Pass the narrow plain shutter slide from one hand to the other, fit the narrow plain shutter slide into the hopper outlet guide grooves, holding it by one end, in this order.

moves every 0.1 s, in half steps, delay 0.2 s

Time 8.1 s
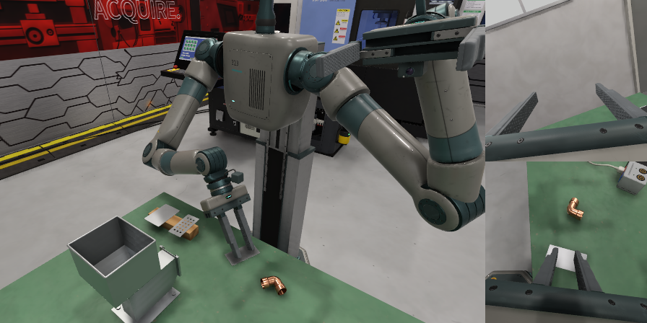C529 R505647388536581454421500438035e425620477 L538513327437507423425519563128e609586367

R515502562501506502500
R509502539500504500500
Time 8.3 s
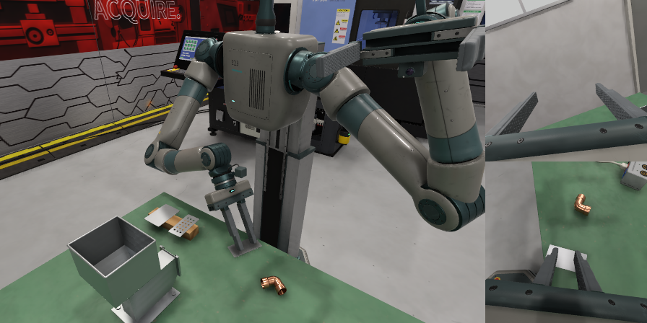C529 R506647394534581453420500440035e425622480 L538513327437507423425519563128e609586367

hold
hold
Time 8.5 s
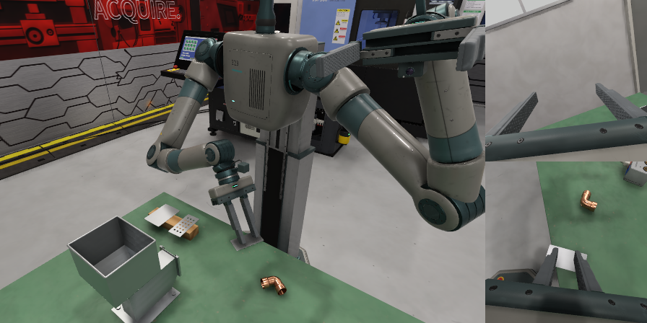C529 R508647399533582453418500442035e426624483 L538513327437507423425519563128e609586367

hold
hold
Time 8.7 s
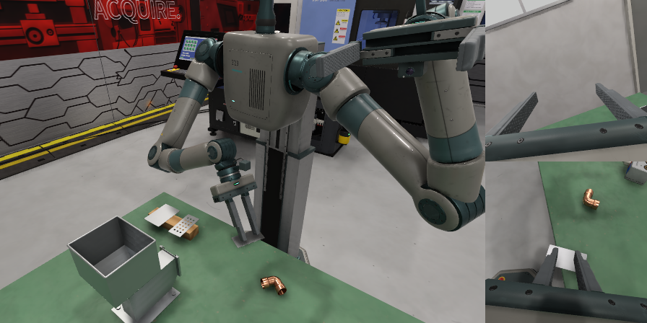C529 R508647401533581452418500443035e426625484 L538513327437507423425519563128e609586367

R502488506502502496500
R503474508502506489500 L499500506500502500492
R506466513502512477500 L492510513504506502500
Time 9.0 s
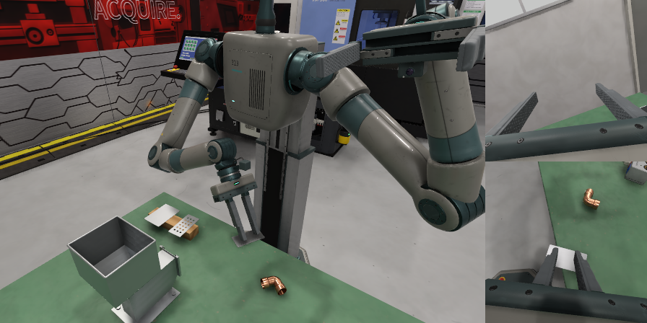C529 R508647402533581452418500443035e426625485 L538513327437507423425519563128e609586367

R508468519502518467500 L481522522509514503488
R508478523502522460500 L468542535518524505500
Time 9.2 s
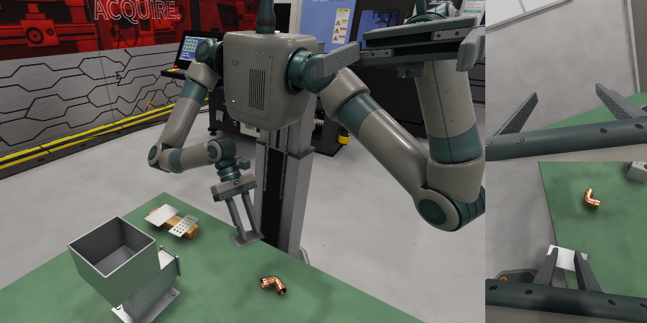C529 R508646402534581452417502444035e426626485 L538513327437507423425519563124e609586367

R508486526503524457500 L457558548525532505492
R510490527502524456500 L451568556530538506500
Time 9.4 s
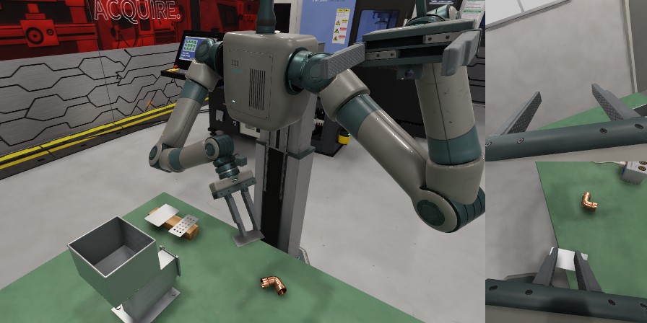C529 R509644403538579451416508447035e427627487 L537514328435508424426517565112e608587368

R509494528502524456500 L447574561533540507492
R509494528501524454500 L445576563533542507500
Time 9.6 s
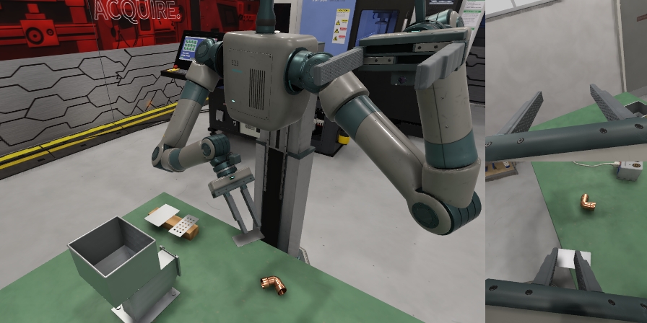C529 R510642405543575450414518452035e427630493 L534518331429511430431512571104e607590368

R507496529501524454500 L447576564533542507492
R507496529501524454500 L447574564533542507500
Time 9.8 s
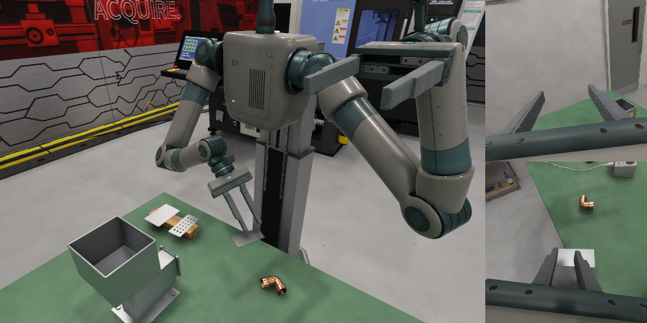C529 R510642407549570447414528458035e429634500 L530524335422515439439504579096e604594370

R507494529502526456500 L448574566533544507492
R507494529500526457500 L449572565533544507500
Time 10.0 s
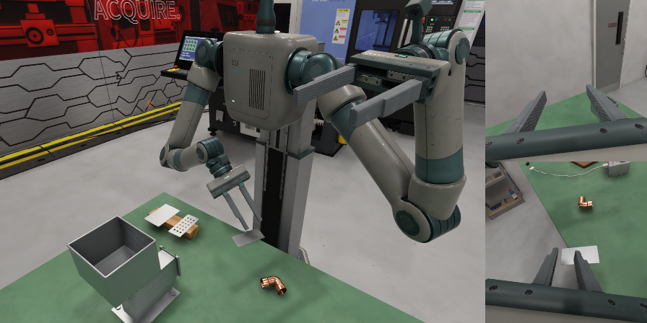C529 R511642409553564444415539464035e430637508 L526530339416519449448496585088e602599372

R507494529500526457500 L449572565533544507492
R504498528500524457500 L451572564533542507500
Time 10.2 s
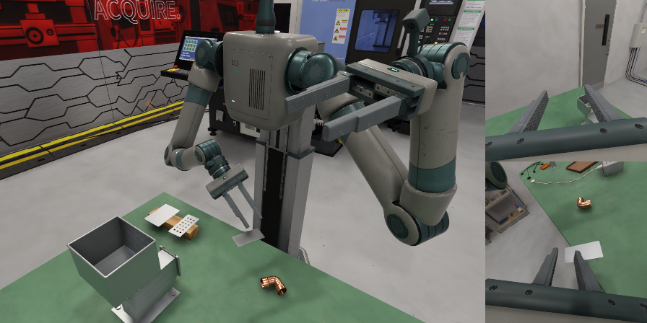C529 R512642411557557441419549469035e433639516 L522536344411521461458488590080e599604374

R505498526502524456500 L450572566533542507492
R503500522502524456500 L452572565534540501500
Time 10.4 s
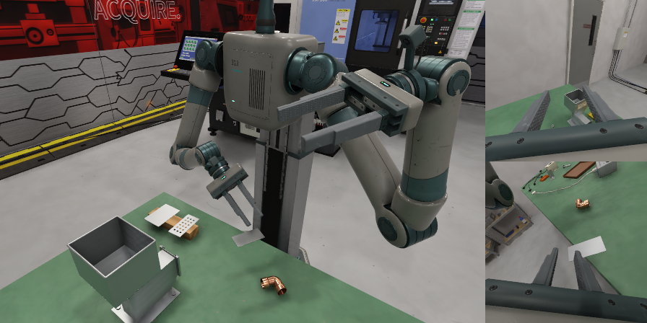C529 R512641413559551437423558475035e436642523 L518542349406522473469479593072e596609377

R503504519501524454500 L454572564534540494492e473536525
R503506515501526454500 L455574563534540490500
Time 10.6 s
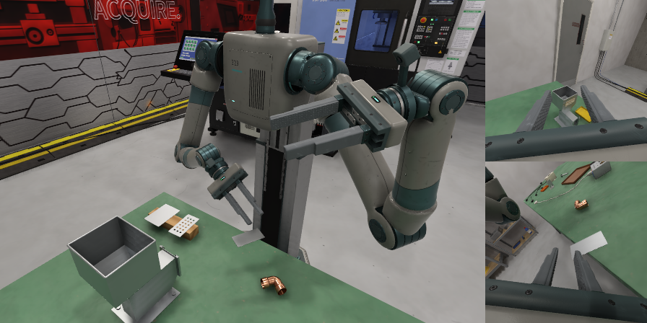C529 R513641414560544433429567480035e439643531 L514547353404522486480470593064e593613380

R501508512502526456500 L457574565534540487491
R498510508502526456500 L457574565534540487500
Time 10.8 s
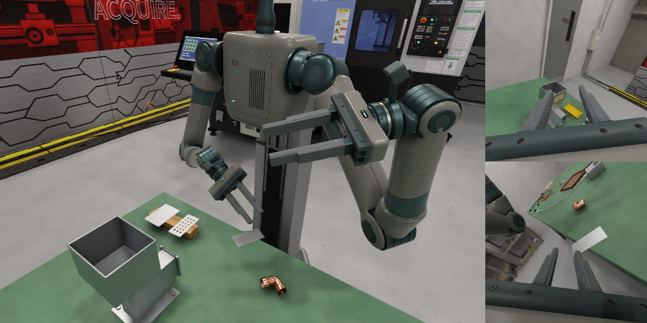C529 R513641416561537430436575485035e443644538 L511553358403523498489461592056e591617383

R499512506502524456500 L458574564534540487492
R497516502502524456500 L458574564534540487500
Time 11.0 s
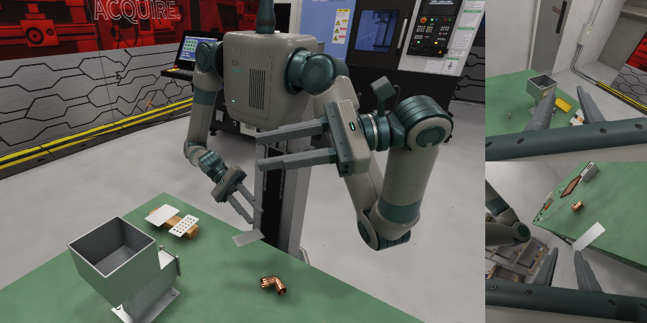C529 R513642417560530426445583489035e447644544 L507559363404526511498453588048e590619384

R496516501502524456500 L458572564534540487492
R494518499502526456500 L459570565533540485500
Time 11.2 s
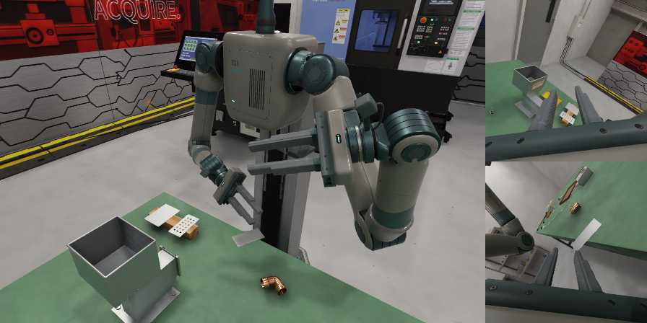C529 R513643417558524422454589493035e450645549 L504565368407528524505445584040e588620385

R494520499502526456500 L461570564533540485500e497506507
R494520499502526456500 L463570563533540485500e498506504
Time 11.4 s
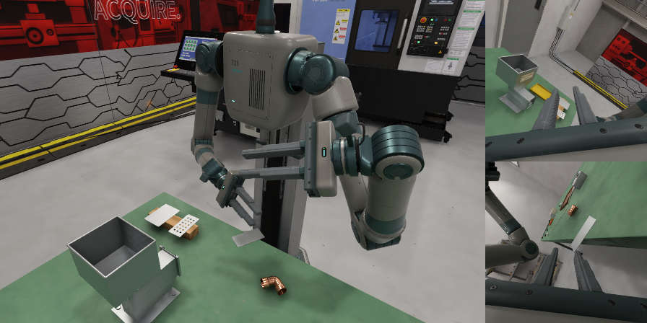C529 R513644417556517419465593495035e453644553 L501570372411528536512438577032e587622387

R494520499500524457500 L465568559533538488500e489508505
R494516499500520464500 L471556550527532490500
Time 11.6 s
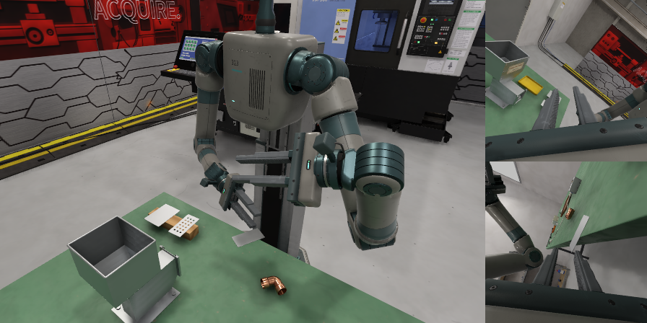C529 R512646417552511415476597498035e456644556 L498576377417528548517430570032e585623387

R494514502501516473500 L477540537521524491500
R494508502501510483500 L487522523511514495500
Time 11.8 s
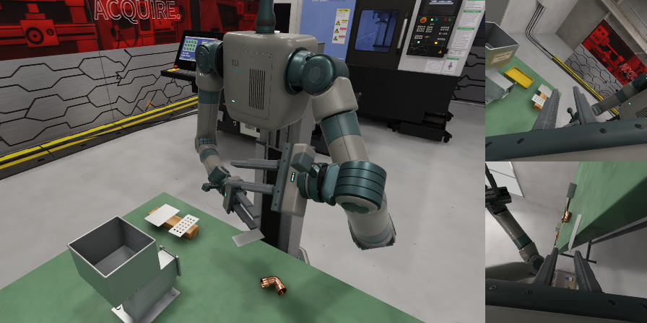C529 R512647416547505412488599499035e456644557 L495581382423526559521424561032e585624388

L494510513
hold
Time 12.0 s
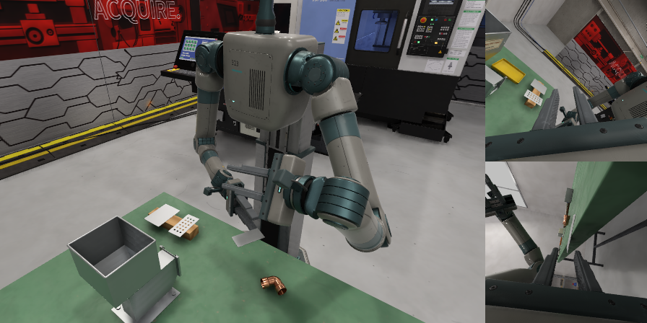C529 R512648416543502410496600500035e455644557 L493585385429523566524419554032e583625388

hold
hold
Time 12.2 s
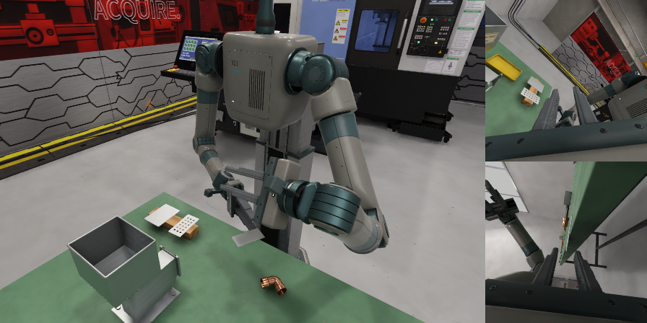C529 R511649416541500409500600500035e454644557 L492587386431522569525418551032e582625388

hold
hold
